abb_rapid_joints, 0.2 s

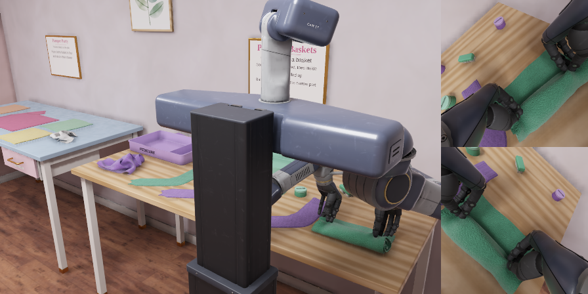R joints 25 65 -86 67 63 -70 32, 538 -81 44, -42 1 -91, 88 23 -41, 0, tips 16 37 124, 21 51 126, 4 53 124, -13 47 121, -27 49 109. L joints -3 35 -14 73 11 -92 13, 527 84 46, -40 -6 -91, -91 12 40, 0, tips 15 -44 123, 24 -46 124, 3 -56 125, -13 -47 121, -28 -49 110. Torso joints 609. Base. Camera -668 -458 751, 71 62 -32, 65 -76 -2
T_ROB_R: MoveAbsJ [24.7,64.8,-85.8,67.4,63.3,-70.0,32.5], vmax, fine, tool0;
T_ROB_R: g_MoveTo 0.0;
T_ROB_R: Set_thumb [16.3,37.3,124.2];
T_ROB_R: Set_index [21.4,51.1,125.7];
T_ROB_R: Set_middle [4.4,52.6,124.4];
T_ROB_R: Set_ring [-13.0,47.0,121.5];
T_ROB_R: Set_little [-27.3,49.3,109.0];
T_ROB_L: MoveAbsJ [-2.5,35.2,-14.2,72.9,11.2,-92.5,13.1], vmax, fine, tool0;
T_ROB_L: g_MoveTo 0.0;
T_ROB_L: Set_thumb [15.0,-44.0,123.2];
T_ROB_L: Set_index [24.4,-46.3,124.3];
T_ROB_L: Set_middle [3.2,-56.1,125.2];
T_ROB_L: Set_ring [-12.5,-47.2,121.4];
T_ROB_L: Set_little [-27.8,-48.9,109.6];
Set_torso [609.0];
Set_base [0.0,0.0,0.0];

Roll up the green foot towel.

T_ROB_R: MoveAbsJ [25.0,65.1,-85.6,68.5,63.1,-70.3,33.1], vmax, fine, tool0;
T_ROB_R: g_MoveTo 0.4;
T_ROB_R: Set_thumb [16.3,41.3,121.2];
T_ROB_R: Set_index [20.4,54.0,124.8];
T_ROB_R: Set_middle [4.4,59.6,124.4];
T_ROB_R: Set_ring [-13.0,55.0,121.5];
T_ROB_R: Set_little [-29.3,57.3,110.0];
T_ROB_L: MoveAbsJ [-2.7,35.5,-14.2,73.1,11.3,-92.9,13.4], vmax, fine, tool0;
T_ROB_L: Set_thumb [16.0,-42.0,121.2];
T_ROB_L: Set_index [21.4,-51.3,124.3];
T_ROB_L: Set_middle [4.2,-60.1,124.2];
T_ROB_L: Set_ring [-12.5,-55.2,121.4];
T_ROB_L: Set_little [-29.8,-59.9,110.6];
Set_base [0.0,-0.1,0.0];
